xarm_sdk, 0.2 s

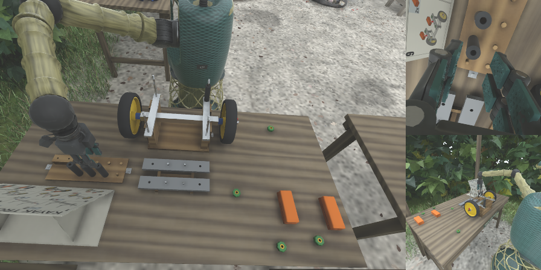R 800 -442 159, 0 -1 -100, -99 11 0, 38. Base. Camera 1142 -130 768, -57 11 -82, 9 99 8
arm.set_servo_cartesian([800.3, -442.5, 159.1, 179.9, -0.5, -96.2])
arm.set_gripper_position(285)
base.move(0.0, 0.0, 0.0)

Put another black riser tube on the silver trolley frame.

arm.set_servo_cartesian([799.9, -442.4, 146.5, 180.2, -0.6, -96.2])
base.move(0.1, 0.0, 0.0)
